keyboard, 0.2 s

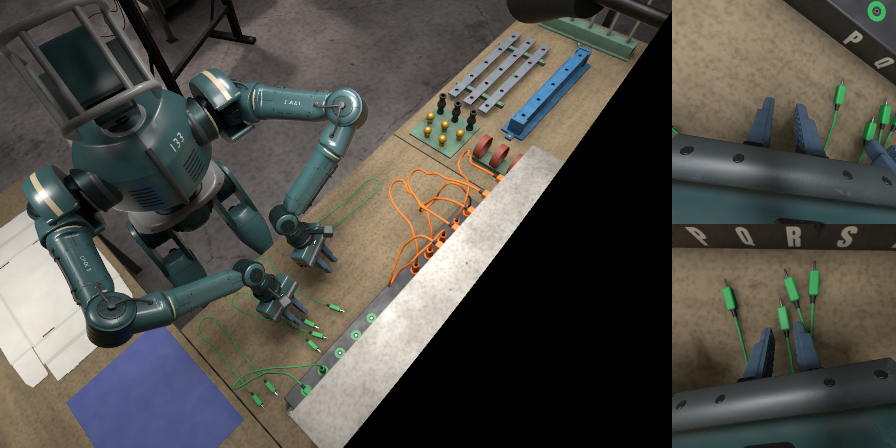R -198 1089 357, 45 86 -23, -46 0 -89, 23. L -114 1061 489, 46 87 -19, -38 0 -93, 23. Base. Camera 1134, -8 86 50, 100 9 0

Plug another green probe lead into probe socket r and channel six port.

R> d9 f16 s5
